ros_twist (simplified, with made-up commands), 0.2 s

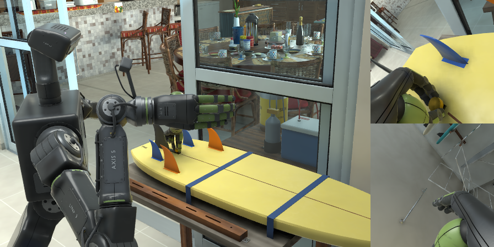R 409 -334 1355, 85 51 -13, 52 -85 11, 96, tips 15 -12 123, 21 106 124, 4 106 125, -13 107 122, -28 104 102. L 487 609 843, 0 1 -100, 8 -100 -1, 16, tips 20 -32 124, 22 -65 126, 4 -60 124, -10 -41 57, -22 -41 51. Base. Camera 172 -1235 1630, 18 93 -33, 98 -21 -5

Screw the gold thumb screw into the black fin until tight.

right_twist: {linear: {x: 0.002, y: -0.001, z: -0.001}, angular: {x: 0.00, y: 0.00, z: 0.00}}
right_gripper: {position: 0.096}
right_thumb: {thumb_x: 0.000, thumb_y: 0.000, thumb_z: 0.000}
right_index: {index_x: 0.000, index_y: 0.000, index_z: 0.000}
right_middle: {middle_x: 0.000, middle_y: 0.000, middle_z: 0.000}
right_ring: {ring_x: 0.000, ring_y: 0.000, ring_z: 0.000}
right_little: {little_x: 0.000, little_y: 0.000, little_z: 0.000}
left_twist: {linear: {x: 0.000, y: 0.000, z: 0.000}, angular: {x: 0.00, y: 0.00, z: 0.00}}
left_gripper: {position: 0.002}
left_thumb: {thumb_x: -0.006, thumb_y: 0.002, thumb_z: 0.003}
left_index: {index_x: 0.001, index_y: 0.005, index_z: -0.005}
left_middle: {middle_x: -0.002, middle_y: -0.003, middle_z: 0.007}
left_ring: {ring_x: 0.000, ring_y: -0.005, ring_z: -0.005}
left_little: {little_x: 0.000, little_y: 0.000, little_z: 0.000}
cmd_vel: {linear: {x: 0.000, y: 0.000}, angular: {z: 0.00}}
